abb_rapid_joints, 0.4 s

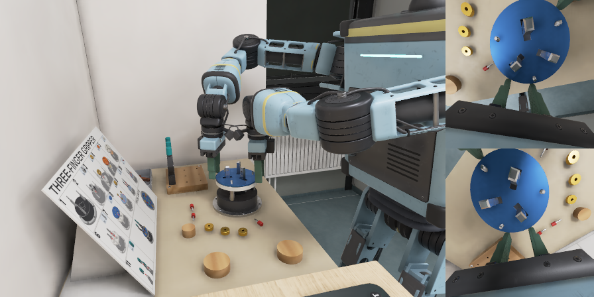R joints 110 41 -126 99 -84 62 86, 458 -253 105, 1 -2 -100, 54 84 -1, 37. L joints 83 -17 -93 70 -102 88 -123, 337 -179 104, -2 1 -100, -51 -86 0, 37. Torso joints 519. Base. Camera 663 553 473, -26 -91 -33, -96 29 -4
T_ROB_R: MoveAbsJ [110.2,40.6,-125.7,98.7,-84.5,62.4,86.1], vmax, fine, tool0;
T_ROB_R: g_MoveTo 37.1;
T_ROB_L: MoveAbsJ [83.3,-17.2,-92.6,70.3,-101.5,87.5,-122.9], vmax, fine, tool0;
T_ROB_L: g_MoveTo 36.6;
Set_torso [518.8];
Set_base [0.0,0.0,0.0];

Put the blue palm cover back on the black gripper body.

T_ROB_R: MoveAbsJ [109.7,40.6,-125.5,98.7,-83.7,62.2,87.0], vmax, fine, tool0;
T_ROB_R: g_MoveTo 36.4;
T_ROB_L: MoveAbsJ [83.3,-17.0,-92.8,70.3,-102.2,86.3,-124.5], vmax, fine, tool0;
T_ROB_L: g_MoveTo 36.0;
